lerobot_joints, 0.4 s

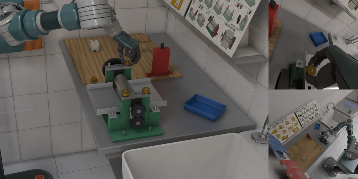R joints 120 44 -125 124 64 -76 108, 506 -148 1028, -1 1 -100, 90 -43 -1, 20, tips 15 27 124, 24 61 125, 7 63 125, -10 41 57, -22 42 52. Torso joints 723. Base. Camera -12 -1479 1739, 33 79 -51, 93 -35 6
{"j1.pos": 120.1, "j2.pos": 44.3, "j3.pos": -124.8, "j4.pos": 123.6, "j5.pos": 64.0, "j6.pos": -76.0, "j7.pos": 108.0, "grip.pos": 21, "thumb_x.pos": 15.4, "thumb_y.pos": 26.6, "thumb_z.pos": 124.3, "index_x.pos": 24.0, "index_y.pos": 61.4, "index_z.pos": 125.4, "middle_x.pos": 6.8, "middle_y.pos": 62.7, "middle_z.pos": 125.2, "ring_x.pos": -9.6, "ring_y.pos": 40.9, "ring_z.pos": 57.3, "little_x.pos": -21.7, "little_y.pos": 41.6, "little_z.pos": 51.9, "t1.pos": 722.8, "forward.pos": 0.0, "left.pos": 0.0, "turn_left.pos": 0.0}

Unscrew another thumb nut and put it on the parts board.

{"j1.pos": 118.9, "j2.pos": 59.3, "j3.pos": -123.8, "j4.pos": 122.5, "j5.pos": 69.2, "j6.pos": -48.4, "j7.pos": 52.2, "grip.pos": 6, "thumb_x.pos": 16.8, "thumb_y.pos": 54.5, "thumb_z.pos": 114.3, "index_x.pos": 21.1, "index_y.pos": 46.7, "index_z.pos": 120.5, "middle_x.pos": 6.0, "middle_y.pos": 48.6, "middle_z.pos": 119.1, "ring_x.pos": -10.6, "ring_y.pos": 41.9, "ring_z.pos": 56.3, "little_x.pos": -21.4, "little_y.pos": 41.6, "little_z.pos": 51.9, "t1.pos": 722.0, "forward.pos": -0.2, "left.pos": 0.0, "turn_left.pos": 0.0}
